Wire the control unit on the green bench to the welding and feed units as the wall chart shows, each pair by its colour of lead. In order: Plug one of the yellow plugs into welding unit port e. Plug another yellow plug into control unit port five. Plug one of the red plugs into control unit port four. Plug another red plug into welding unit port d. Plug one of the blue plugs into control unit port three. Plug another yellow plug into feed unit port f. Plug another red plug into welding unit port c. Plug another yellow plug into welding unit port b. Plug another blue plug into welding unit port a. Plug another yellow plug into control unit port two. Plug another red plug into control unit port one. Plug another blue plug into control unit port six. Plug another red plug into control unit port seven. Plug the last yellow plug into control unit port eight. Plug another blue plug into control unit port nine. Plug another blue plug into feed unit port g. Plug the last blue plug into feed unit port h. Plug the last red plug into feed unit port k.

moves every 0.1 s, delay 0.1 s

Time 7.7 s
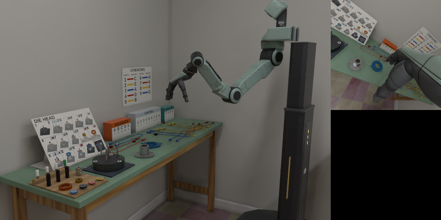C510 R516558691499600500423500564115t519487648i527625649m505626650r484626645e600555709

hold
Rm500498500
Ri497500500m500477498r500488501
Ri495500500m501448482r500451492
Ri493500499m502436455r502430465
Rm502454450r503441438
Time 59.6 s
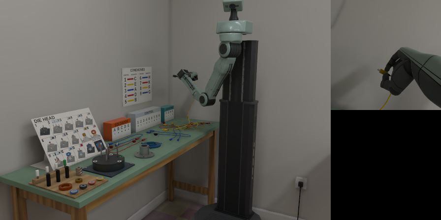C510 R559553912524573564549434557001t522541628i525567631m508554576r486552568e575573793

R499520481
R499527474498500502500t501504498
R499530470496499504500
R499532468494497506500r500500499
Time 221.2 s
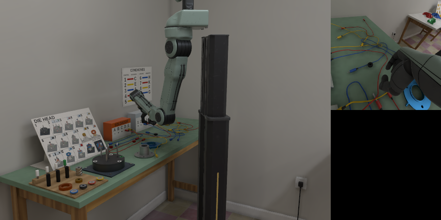C510 R473616779483591538599516506010t523535629i523577630m507552589r486549579e499583683

B503499475
B502499481
R499500500 B501499487
R499500499 B500499493
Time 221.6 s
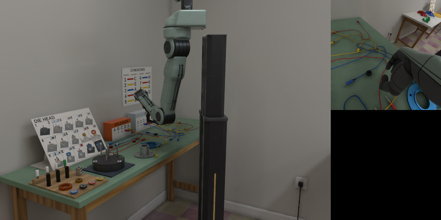C510 R480616783486591539599516499010t523535629i523577630m507552589r486549579e499583685

hold
hold
hold
R500499500 B500500500
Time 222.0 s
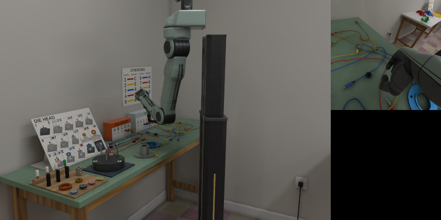C510 R481616783486591539599516498010t523535629i523577630m507552589r486549579e499583685

R500494500e500494500
R500486500e500486500
R500479500e500480500
R500477500e500479500
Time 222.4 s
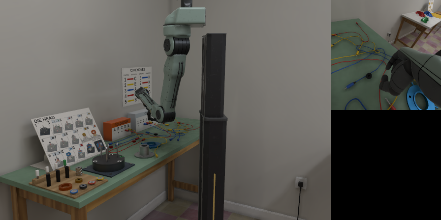C510 R481610783486591539599516498010t523535629i523577630m507552589r486549579e499577685

R500479500e500479500
R500485500e500481499
R500493500
hold
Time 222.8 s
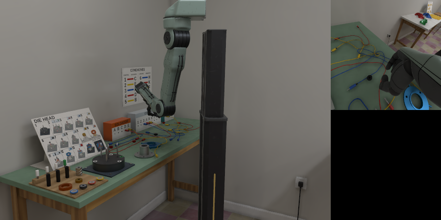C510 R481604783486591539599516498010t523535629i523577630m507552589r486549579e499570685

hold
hold
hold
R489507493t500499500i500502500
R477514486501499500500t500498500
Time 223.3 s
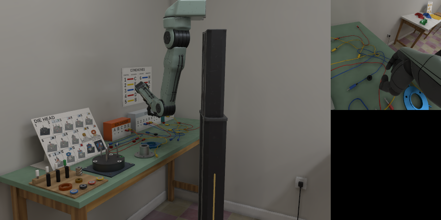C510 R480604783486591539599516498010t523535629i523577630m507552589r486549579e499570685

R467520480500499500500
R461524477498499500500
R460526477498499500500
R461528477497499499500
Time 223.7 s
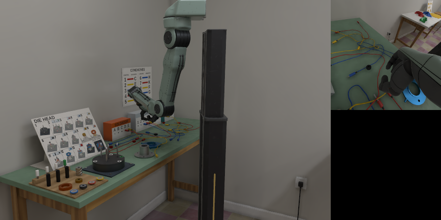C510 R465614774486591538599516499013t523534629i523579631m507552589r486549579e495570682

R465528479
R470526483498500500500
R480525488498500500500
R489523494498500500500
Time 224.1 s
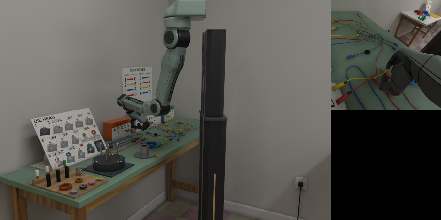C510 R451626765488592536599514499013t523534629i523579631m507552589r486549579e489569682

R496514498
hold
hold
hold
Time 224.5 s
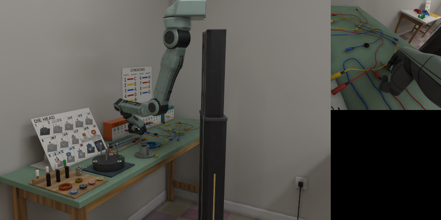C510 R449631764488593535599514498013t523534629i523579631m507552589r486549579e488569683

hold
R499508508500501495500
R498516515500501491500
R497519515499501491500
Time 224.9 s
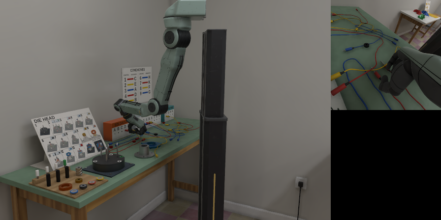C510 R449633766492593535600509498013t523534629i523579631m507552589r486549579e484566687

R498521512499501493500
R500519506500501496500
R501515501
R501508499
